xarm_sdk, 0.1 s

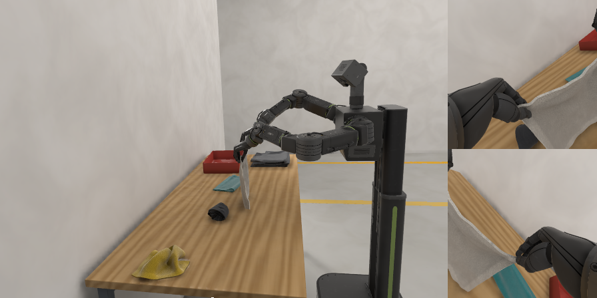R 607 -120 278, 16 7 -98, 97 17 17, 0, tips 12 39 102, 17 48 106, 4 46 104, -11 42 103, -23 43 92. L 607 129 269, 14 -23 -96, -98 13 -17, 0, tips 13 -32 106, 17 -44 106, 3 -43 107, -11 -39 102, -23 -40 92. Base. Camera 381 1656 676, 19 -96 -22, -98 -18 -6
right.set_servo_cartesian([607.0, -120.1, 278.1, 170.1, -2.0, 100.3])
right.set_gripper_position(0)
right.move_thumb(12.5, 38.5, 102.4)
right.move_index(17.5, 48.5, 105.6)
right.move_middle(3.6, 46.2, 104.1)
right.move_ring(-10.6, 42.4, 102.5)
right.move_little(-23.3, 43.4, 91.9)
left.set_servo_cartesian([606.9, 129.5, 269.0, -170.0, -11.8, -99.8])
left.set_gripper_position(0)
left.move_thumb(12.8, -31.8, 105.8)
left.move_index(16.8, -44.0, 106.0)
left.move_middle(3.0, -42.9, 106.6)
left.move_ring(-10.9, -38.6, 102.4)
left.move_little(-23.4, -40.1, 91.9)
base.move(0.0, 0.0, 0.0)

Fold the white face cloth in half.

right.set_servo_cartesian([598.7, -120.9, 248.5, 168.8, -2.1, 99.9])
right.move_thumb(14.4, 47.5, 98.5)
right.move_index(16.7, 38.6, 101.6)
right.move_middle(3.1, 44.7, 103.7)
right.move_ring(-10.6, 43.0, 102.5)
right.move_little(-23.2, 44.2, 91.9)
left.set_servo_cartesian([599.1, 129.5, 238.2, -169.0, -11.7, -100.0])
left.set_gripper_position(5)
left.move_thumb(14.1, -52.5, 98.0)
left.move_index(16.4, -33.0, 102.1)
left.move_middle(4.1, -36.0, 103.1)
left.move_ring(-10.9, -39.3, 102.4)
left.move_little(-23.4, -40.2, 91.9)
base.move(-0.1, 0.0, 0.0)
